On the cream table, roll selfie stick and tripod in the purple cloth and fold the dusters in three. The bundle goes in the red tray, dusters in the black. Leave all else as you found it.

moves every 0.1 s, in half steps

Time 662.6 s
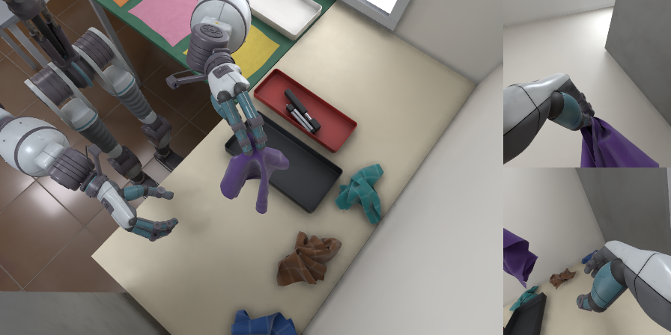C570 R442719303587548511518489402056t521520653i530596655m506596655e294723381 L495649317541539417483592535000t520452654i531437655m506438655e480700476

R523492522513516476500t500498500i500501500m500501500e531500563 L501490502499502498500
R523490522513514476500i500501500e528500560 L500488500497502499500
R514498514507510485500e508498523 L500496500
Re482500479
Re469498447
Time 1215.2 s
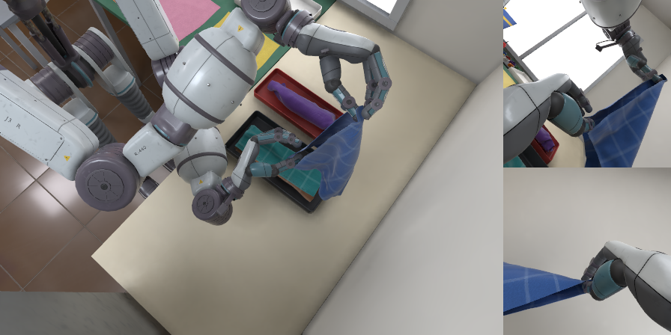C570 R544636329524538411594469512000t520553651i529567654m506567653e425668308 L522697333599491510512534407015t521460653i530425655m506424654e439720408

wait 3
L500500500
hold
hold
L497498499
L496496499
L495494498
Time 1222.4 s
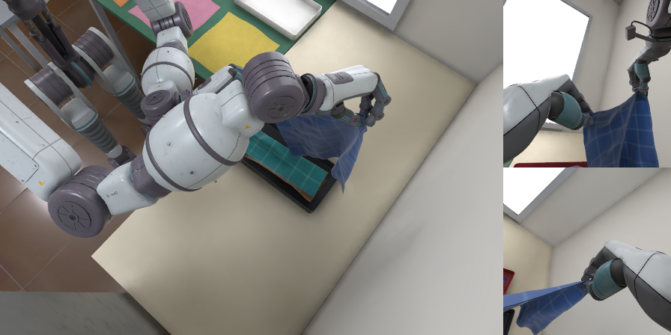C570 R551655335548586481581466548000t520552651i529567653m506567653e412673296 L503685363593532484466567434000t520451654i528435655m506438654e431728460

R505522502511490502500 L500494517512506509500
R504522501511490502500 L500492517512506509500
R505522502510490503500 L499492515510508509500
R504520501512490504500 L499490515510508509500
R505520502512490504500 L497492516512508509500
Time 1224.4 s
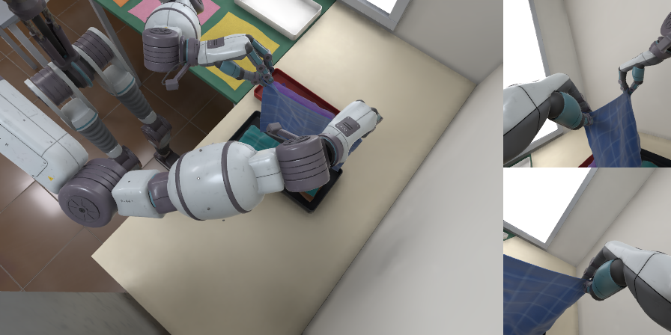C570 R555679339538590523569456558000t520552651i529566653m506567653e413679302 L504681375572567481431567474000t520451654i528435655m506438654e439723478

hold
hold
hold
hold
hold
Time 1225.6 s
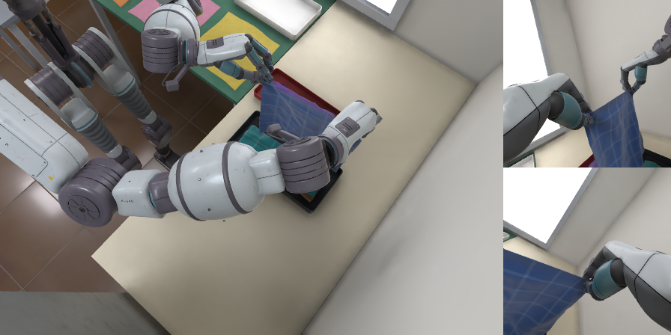C570 R555679339538590523568456559000t520552651i529566653m506567653e413679302 L504681376572567483431567472000t520451654i528435655m506438654e438724476

R496502506 L495500504500490500500
R495502504499498503500 L495500504501490502500
R495504504499496503500 L495500504501490502500
R497502503 L494500502499490503500e470514470
R497502503 L495502504498490501500e459516468
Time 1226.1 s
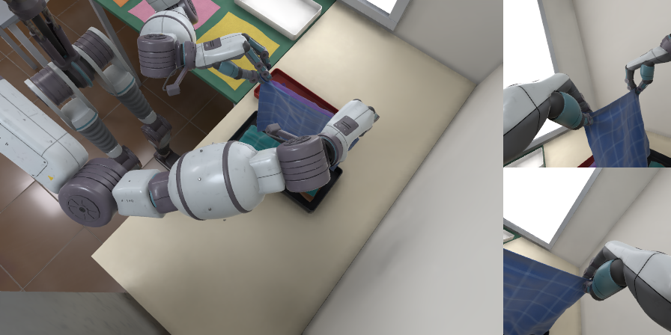C570 R554680340536590523567457561000t519552651i529566653m506567653e413679302 L502682377572568489433566465000t520451654i528435655m506438654e434726470

R495502504500498500500 L495502504500490500500e455516467
R495502504498496501500 L495500504500490500500e459514468
R498500505 L495498504500490500500e461512467
R498502505499498503500 L495500504501490502500e471508472
R497506503501498502500 L495502504501490502500
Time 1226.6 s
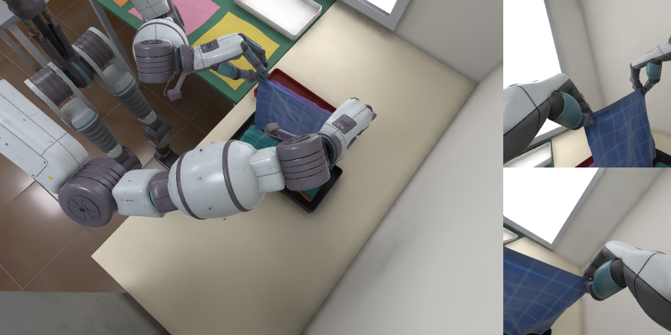C570 R553681341535591523566459562000t519552651i529566653m506567653e413679302 L501682378572569495436565460000t520451654i528435655m506438654e424730462

R497500503500496500500 L497498503498490501500
R497502503 L495502504498490501500
R497504503498498501500 L497502503500492500500
L497500503501494502500
R498500501 L499500503501496502500
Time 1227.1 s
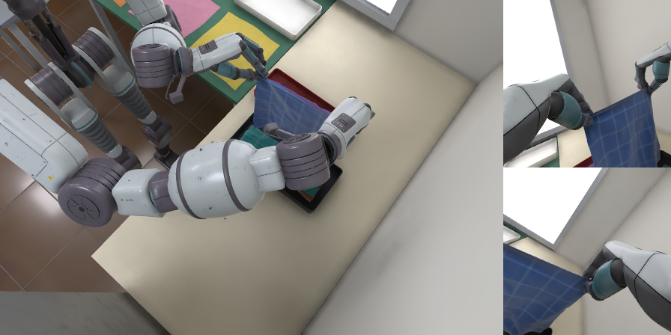C570 R552681342534591523565459564000t520552651i529566653m506567653e413679302 L500682379572569500438564455000t520451654i528435655m506439654e422730458

hold
hold
hold
hold
hold
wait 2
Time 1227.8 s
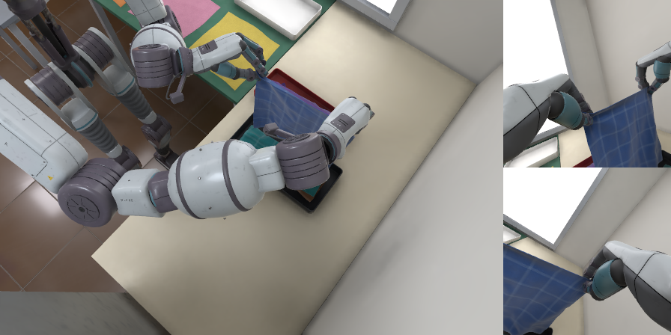C570 R552681342534591523565459564000t519552651i529566653m506567653e413679302 L500682380572569501438564454000t520451654i528435655m506439654e422730457

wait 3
R499504498 L499502498
R497508497 L496506495
R495512493 L494512494
R493514492 L493516492
R492514490 L492516490
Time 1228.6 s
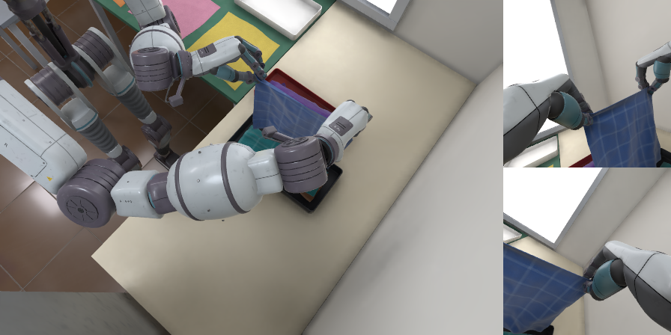C570 R551683341534591523565459564000t519552651i529566653m506567653e411680302 L499684378572569501438564454000t520451654i528435655m506439654e421730457

R490516491 L490516489
R490514489 L490516489499500503500
R489516487 L489516487497500503500
R488514485 L489514487e495502493
R488514485 L489512487499500503500
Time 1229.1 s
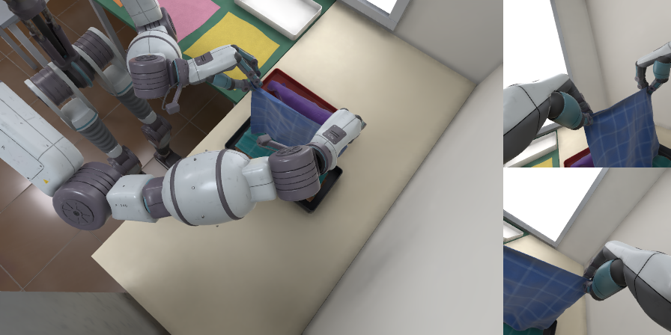C570 R549687338534591523565459564000t519552651i529566653m506567653e408682301 L497688375571570500438563453000t520451654i528435655m506439654e418731456

R488514485 L491512486499500503500
R491512486 L491512486499500503500
R489514487 L489514487499500503500
R489516487 L489516487499500504500
R489514487 L489514487
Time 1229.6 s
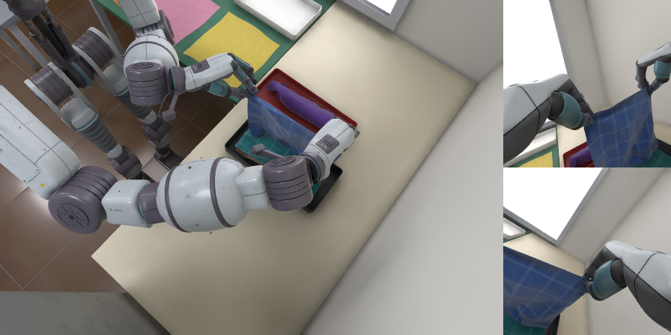C570 R546690334534591523565459564000t519552651i529566653m506567653e405685300 L494691372569572499436561453000t520451654i528435655m506439654e415732454

R489514487 L490514489499498503500
R490516489 L490514489499498503500
R490516491 L492514488
R493512492 L492512490499500503500
R495510491 L494510494
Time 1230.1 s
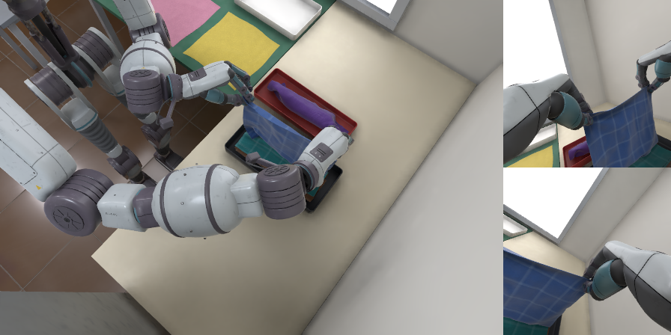C570 R543694331534591523565459564000t519552651i529566653m506567653e402687299 L492695369568573499435559452000t520451654i528435655m506439654e412732452

L497504497
hold
hold
L500500500
hold
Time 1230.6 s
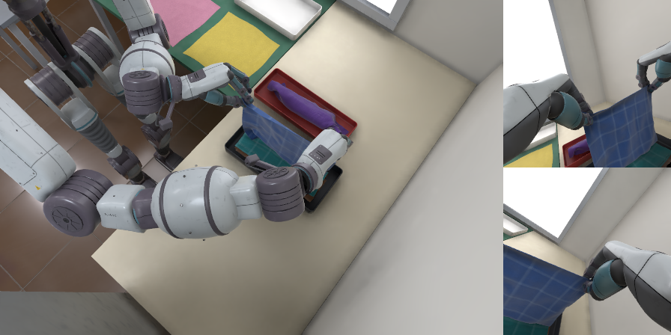C570 R543695331534591523565459564000t519552651i529566653m506567653e402687298 L491695369568574499435559452000t520451654i528435655m506439654e412732451

hold
hold
hold
hold
R501496504 L503496503
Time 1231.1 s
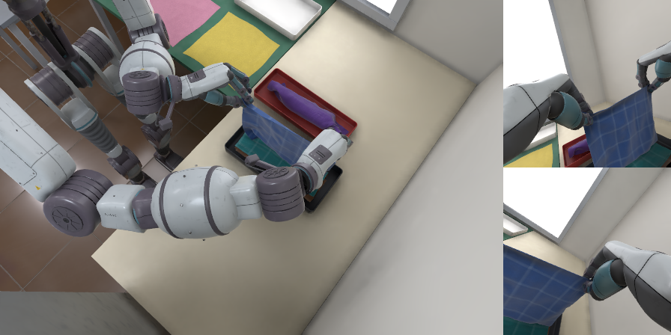C570 R543695331534591523565459564000t519552651i529566653m506567653e402687298 L491695368568574499435559452000t520451654i528435655m506439654e412732451

R505490507 L505490507e512498504
R508484512 L508484512501500497500
R514480514 L512482515
R514482516 L512484517
R514480516e516484498 L512480515501502497500
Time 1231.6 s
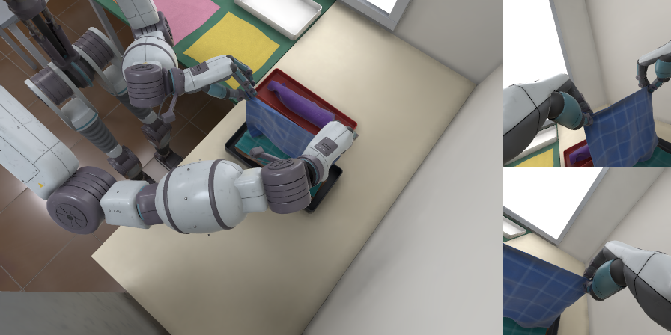C570 R545691334534591523565459564000t519552651i529566653m506567653e405685299 L494692371569573499436560452000t520451654i528435655m506439654e415731453

R512478515 L512478515
R512478515 L512480515
R512480515 L512482517501500497500
R511482513 L512482515
R510484511 L512484515501500496500
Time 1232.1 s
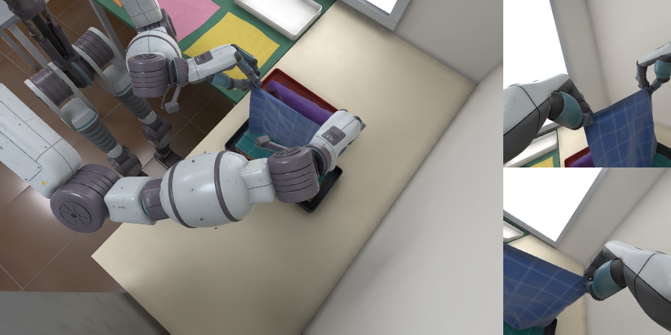C570 R548686337534591523565459564000t519552651i529566653m506567653e408682300 L497687375570571499437562453000t520451654i528435655m506439654e418731455

R510486511 L511486513
R508486510 L511486513501500497500
R508486510 L511486513e518498509
R507486508 L511486513501500497500
R509488507 L512488515501500497500
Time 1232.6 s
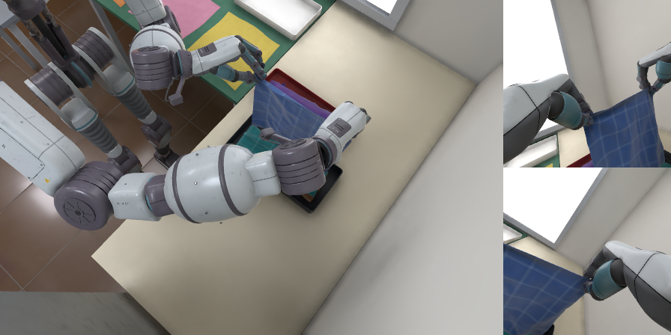C570 R551682340534591523565459564000t519552651i529566653m506567653e411680301 L500683379572570500438564454000t520451654i528435655m506439654e421730457

R507490508 L511490513
R505490507 L511492513502500499500
R504496505 L511496513
R503500503 L511498513
R504502505 L511502513
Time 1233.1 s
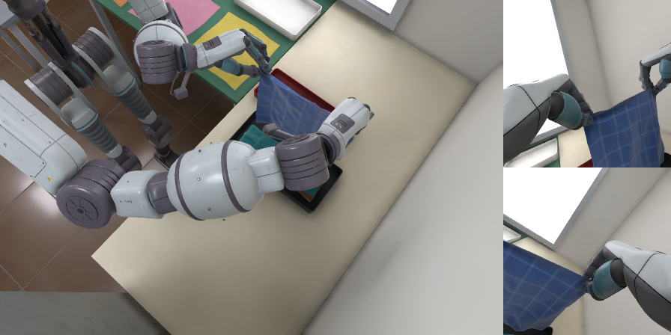C570 R552681341534591523565459564000t519552651i529566653m506567653e412679301 L503681382572569500438564455000t520451654i528435655m506439654e423730460

L508502512
R503500503 L508500510
L505500509
hold
R500500500
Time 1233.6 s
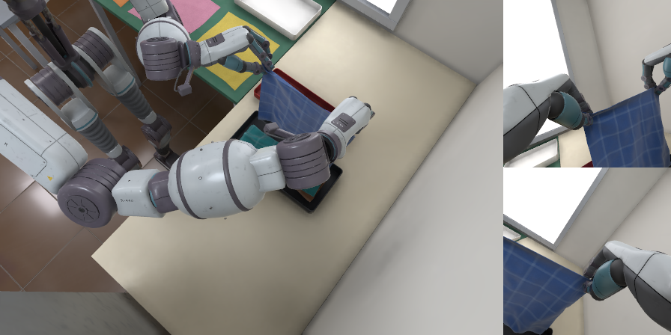C570 R552681342534591523565459564000t519552651i529566653m506567653e413679302 L504682384572569500438564454000t520451654i528435655m506439654e423730462

hold
hold
hold
hold
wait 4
R500502500 L500502500
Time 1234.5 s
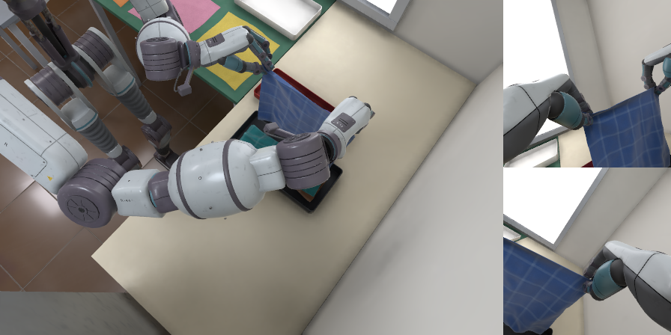C570 R552681342534591523565459564000t519552651i529566653m506567653e413679302 L504682384572569500438564454000t520451654i528435655m506439654e423730462

R500506500 L500506500
R500512500 L499512498
R501514502 L497516499e500500511
R501516502 L497516499e500498511
R501516502 L499516498
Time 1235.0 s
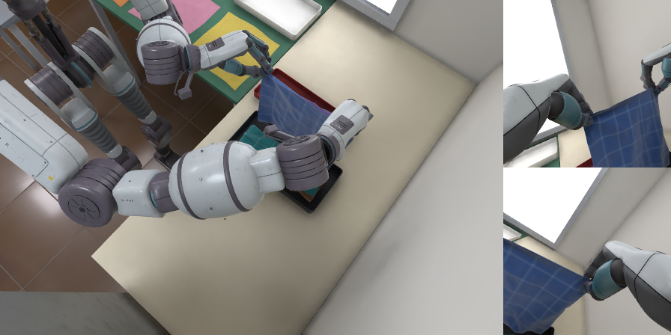C570 R552684342534591523565459564000t519552651i529566653m506567653e412680302 L504685384572569500438564454000t520451654i528435655m506439654e423730464

R503514501 L499514498
R500514500 L497518497
R497514499 L496516495
R497508497 L495510493
R496508495 L492506490
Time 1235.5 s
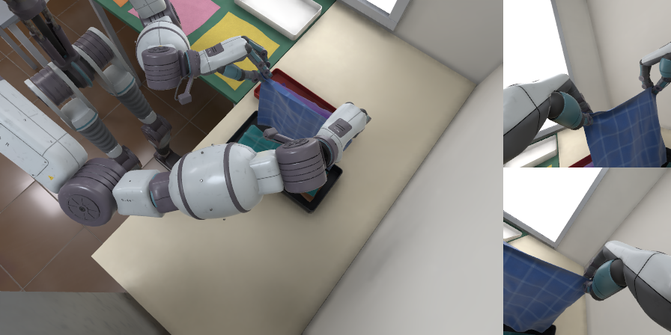C570 R552687342534591523565459564000t519552651i529566653m506567653e412681303 L503688383572569500439564454000t520451654i528435655m506439654e421730465

R495506493 L489506487
R493506492 L486504486
R493504492 L486504486
R493504492 L488504485
R495504493 L488504485
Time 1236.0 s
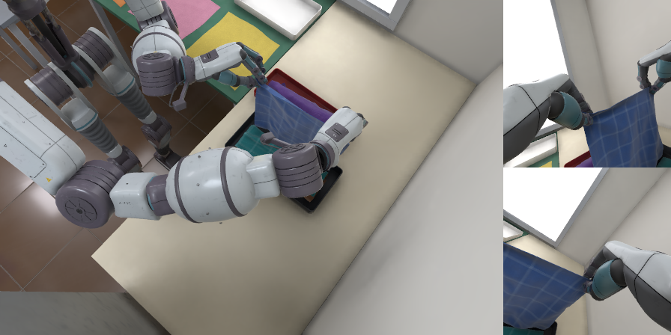C570 R551688340535591523565459564000t519552651i529566653m506567653e410682302 L500690379572569500439564454000t520451654i528435655m506439654e419730462

R495504493 L488502485e500502489
R493506492 L488504485
R492506490 L489504487
R492508490 L489506487499500503500
R490510489 L489510487
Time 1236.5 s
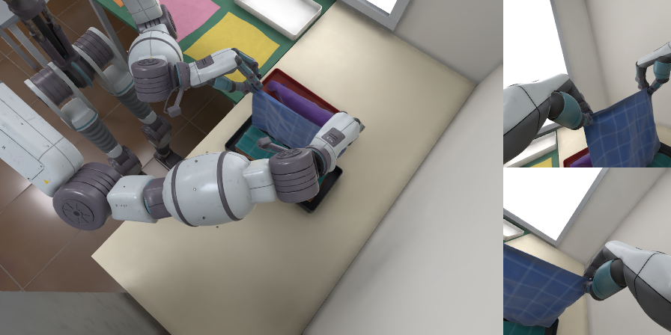C570 R549690338534591523565459564000t519552651i529566653m506567653e408683301 L497691376572570500438564454000t520451654i528435655m506439654e417731459

R489512487 L489512487499500503500
R489514487 L489512487499498504500
R490512489 L489512487498498505500
R489512487 L489512487
R489514487 L489512487499500503500
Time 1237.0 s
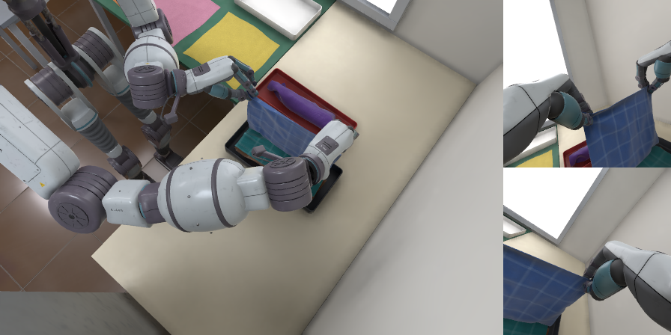C570 R546693335534591523565459564000t519552651i529566653m506567653e405685300 L494694372570572500437562453000t520451654i528435655m506439654e414731456

R489514487 L491512486498500505500
R489512487 L492512488
R492508488 L492510490499500503500
R495506493 L494508494499500503500e501500496
R497504497 L497504497
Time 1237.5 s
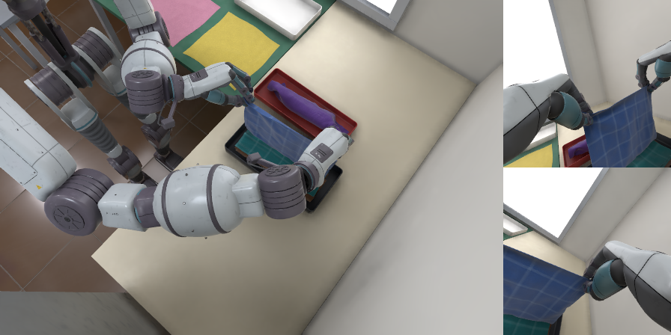C570 R544696332534591523565459564000t519552651i529566653m506567653e402687299 L492697370568574499435559452000t520451654i528435655m506439654e412732453

hold
hold
hold
hold
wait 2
R499504498 L497504497
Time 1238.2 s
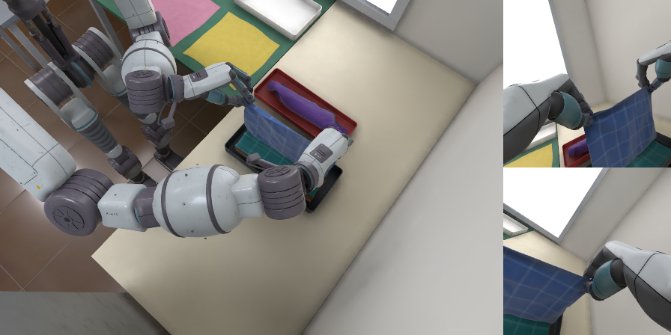C570 R544696332534591523565459564000t519552651i529566653m506567653e402687299 L492697370568574499435559452000t520451654i528435655m506439654e412732453

R496506495 L495506493
R492512490 L492512490499500503500
R490514489 L492514488
R489518487 L489516487499498503500
R489518487 L490516489499498503500
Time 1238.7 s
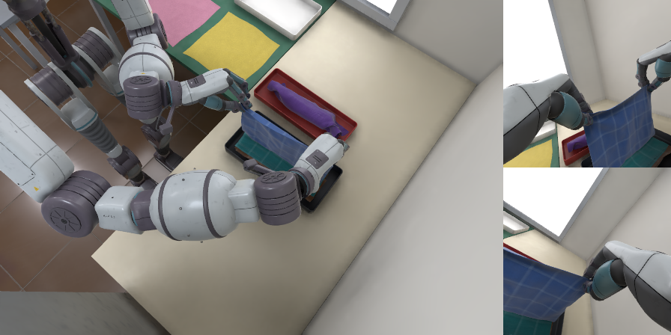C570 R542699330534591523565459564000t519552651i529566653m506567653e400688298 L490700367567575499434558451000t520451654i528435655m506439654e410732452

R489516487 L490516489
R489516487 L490516489499500503500
R490516489 L489516487497500503500
R490516489 L489516487
R489518487 L491518486
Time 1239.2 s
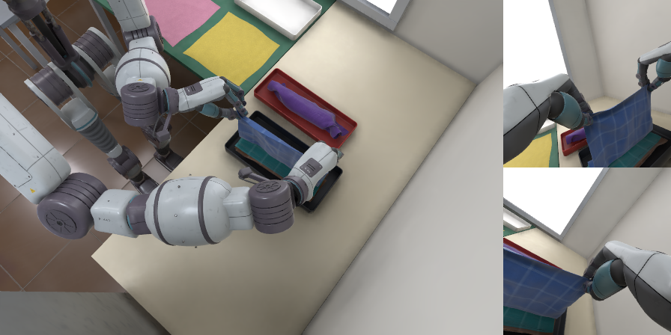C570 R539703326534591523565459564000t519552651i529566653m506567653e397690298 L487704364565576498433555450000t520451654i528435655m506439654e407732450

R489518487 L492516488499498503500
R489518487 L490516489
R489516487 L489514487497500503500e495500493
R492512488 L492514490
R495508493 L495508493
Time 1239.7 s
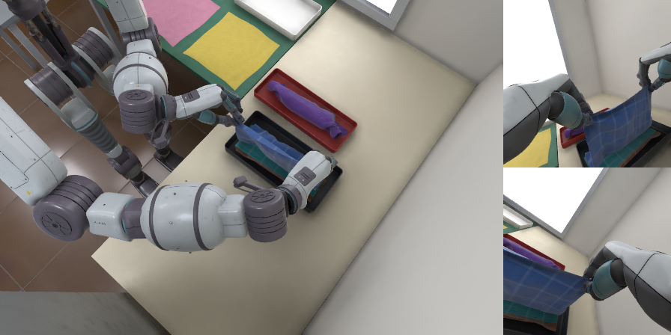C570 R537707323534591523565459564000t519552651i529566653m506567653e394692297 L485708361564577497433553449000t520451654i528435655m506439654e405732449

R499504496 L497506497
hold
R500500500
hold
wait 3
R498500501
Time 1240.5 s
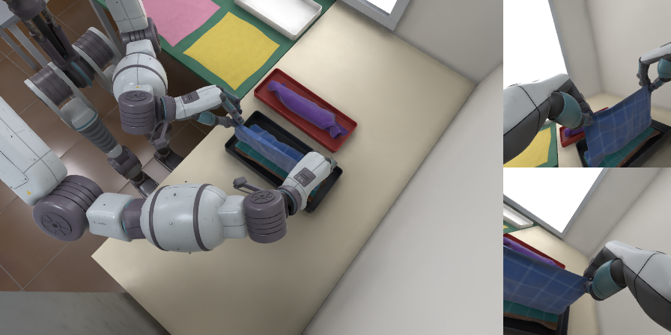C570 R537708323534591523565459564000t519552651i529566653m506567653e394692297 L485708361564577497433553449000t520451654i528435655m506439654e405732449

hold
R498500501
hold
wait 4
R503504503 L503504501
R506508506 L504508505
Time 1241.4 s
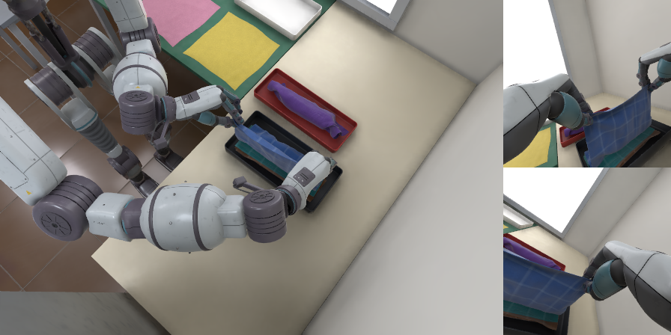C570 R537708323534591523565459564000t519552651i529566653m506567653e393692297 L485709361564577497433553449000t520451654i528435655m506439654e405732449

R508514510 L507514508
R509516514 L508518510
R511520513 L508520510
R511520513 L508520510
R511520513 L510518511500498500500
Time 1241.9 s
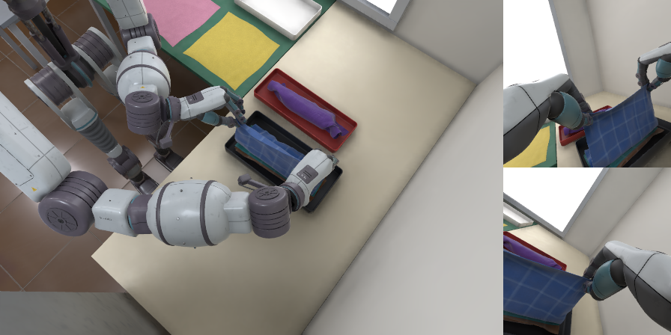C570 R539712326534591523565459564000t519552651i529566653m506567653e395693300 L487713363564577497433553449000t520451654i528435655m506439654e405732453

R512520515502500499500 L511518513
R512520515503498497500 L511518513500498500500
R511520513503498497500 L512520515500498500500
R511518513503498497500 L512518515e508498516
R511518513503498497500 L512518515500498500500e508498516
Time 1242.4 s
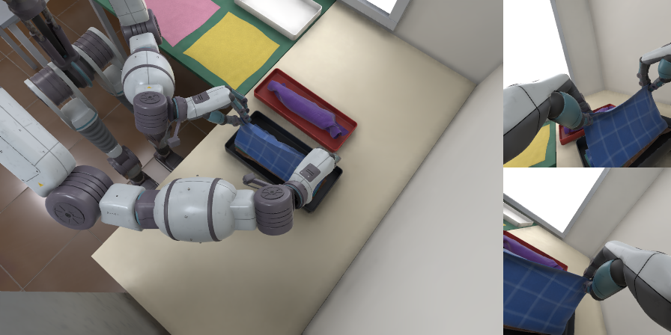C570 R542717330536590526563456564000t519552651i529566653m506567653e397695304 L490718367564577498434553448000t520451654i528435655m506439654e405732456

R512520515503498497500 L511518513502496499500e505498515
R512520515503500497500 L512520515
R513518512503500497500 L514518514
R511522513505498496500 L512520515500498500500
R512520515505498496500 L511518513
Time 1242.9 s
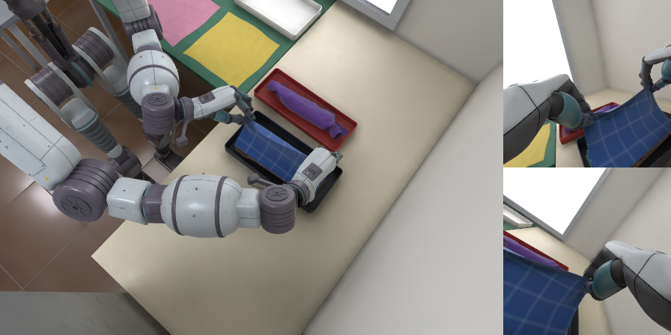C570 R545722334538588530561452563000t519552651i529566653m506567653e400696308 L493723371564577500435554446000t520451654i528435655m506439654e406731460

R512516515502498495500 L511518513500496500500
R508516512 L510516511
R507512508501500497500 L507510508
L504504505
R501502502 L501502502
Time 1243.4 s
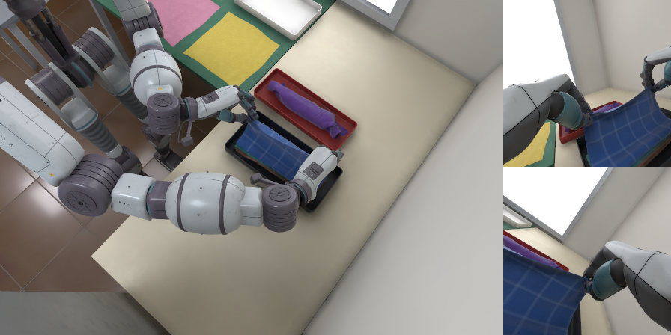C570 R547725336540586531560450563000t519552651i529566653m506567653e401697312 L495725373564577501436554445000t520451654i528435655m506439654e406731462

hold
R500500500
hold
hold
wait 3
R503502503502500499500 L503502503
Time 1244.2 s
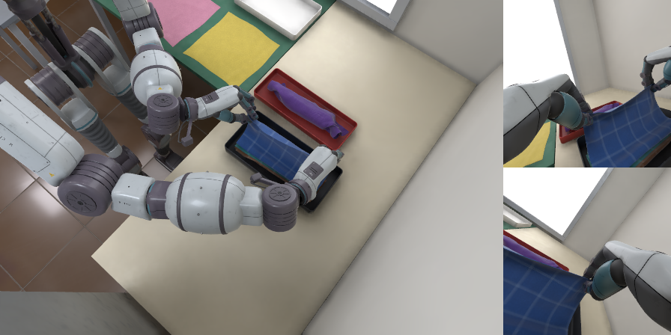C570 R547725336540586531560450563000t519552651i529566653m506567653e401697312 L495726373564577501436554446000t520451654i528435655m506439654e406731462

R505506507 L504506505501500497500
R508512510502500499500 L508512510501498497500
R510514511503500497500 L510516511
R512516515 L511516513502498499500
R512516515503500497500 L512516515
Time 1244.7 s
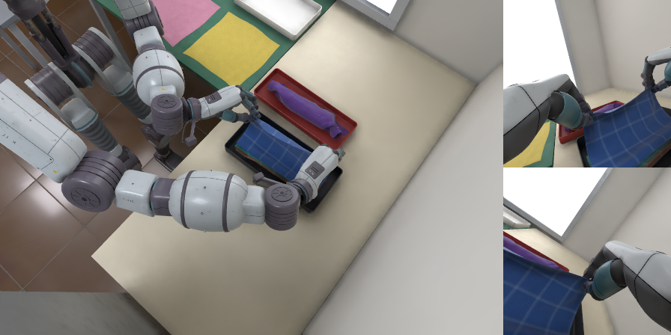C570 R549728339541585533559448561000t519552651i529566653m506567653e403697315 L497728375565576502437556445000t520451654i528435655m506439654e406731464

R512514515503500497500 L512516515501498497500e510498516
R511516513503500497500 L511516513
R512518515503500497500 L511516513
R512514515503500497500 L511516513502498499500
R512514515503500497500e508496506 L511516513
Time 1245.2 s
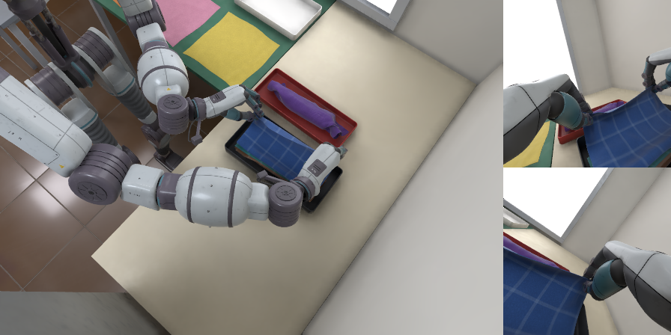C570 R552731342543583535557444560000t519552651i529566653m506567653e406698319 L500732379566575504439557445000t520451654i528435655m506439654e408730468

R511516513e509494501 L511516513501498497500
R511516513503500497500e509494501 L511516513
R511514513e510494503 L511516513502500499500
R510514511503500497500e509494501 L508512512502500499500
R507508508e506494500 L507508508
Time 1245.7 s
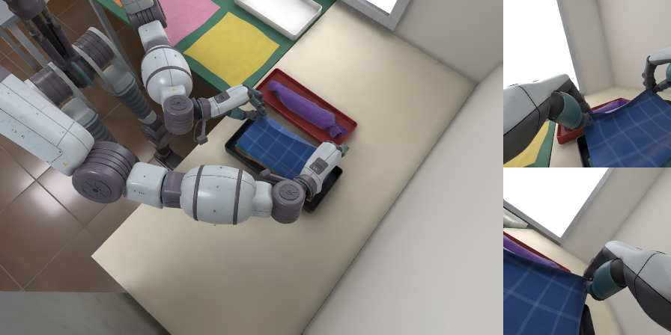C570 R555735346545581537556442559000t519552651i529566653m506567653e408696320 L503736382567574505440558446000t520451654i528435655m506439654e408730471

R503506503e502496499
L503502501
R500500500
hold
hold
hold
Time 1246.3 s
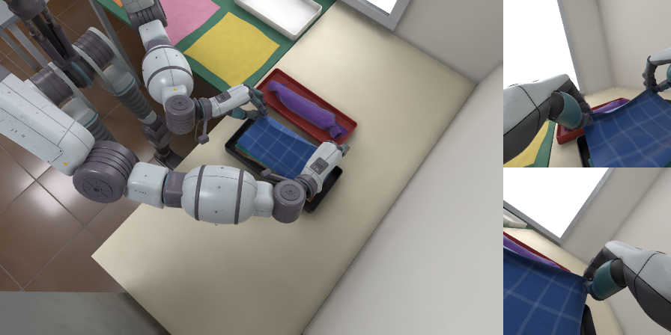C570 R556736346546581538556441559000t520552651i529566653m506567653e408696319 L503737383567574506440559445000t520451654i528435655m506439654e409730471

hold
R497502499 L497502499
R497506497 L497504497
R494510494 L496508495
R493510492 L495510493
R492512490 L495510493
